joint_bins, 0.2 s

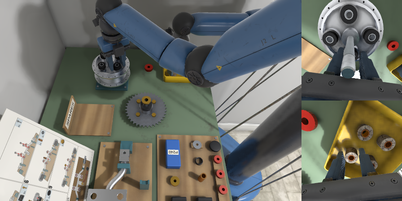R joints -24 -9 101 0 -92 -121, 355 -92 31, 0 0 -100, -57 -82 0, 34. L joints -21 24 74 0 -98 161, 552 38 115, 0 0 -100, -64 -77 0, 37. Torso joints 820. Base. Camera 273 512 676, 16 -54 -83, -94 -33 4

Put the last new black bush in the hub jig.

128 128 128 128 128 128 92 128 128 129 128 128 128 102 128 128 128 128
